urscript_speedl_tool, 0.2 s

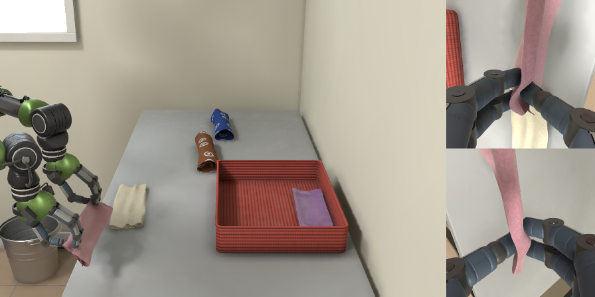R -337 662 1086, 63 78 -1, 78 -63 -1, 0, tips 0 -5 141, 12 8 144, -12 9 144. L -337 662 1299, 63 78 -2, -78 63 2, 0, tips 0 6 145, 12 -5 147, -12 -6 147. Base. Camera 1587, 0 37 93, 100 0 0

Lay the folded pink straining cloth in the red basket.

speedl(in_tool([0.000, 0.107, -0.015, 0.15, 0.02, 0.00]), a=5) # right
rq_move(255) # right
set_thumb([0.000, 0.000, 0.000]) # right
set_index([0.000, 0.000, 0.000]) # right
set_middle([0.000, 0.000, 0.000]) # right
speedl(in_tool([-0.001, -0.105, -0.013, -0.15, -0.02, 0.02]), a=5) # left
rq_move(255) # left
set_thumb([0.000, 0.000, 0.000]) # left
set_index([0.000, 0.000, 0.000]) # left
set_middle([0.000, 0.000, 0.000]) # left
set_base([0.000, 0.000, 0.00])
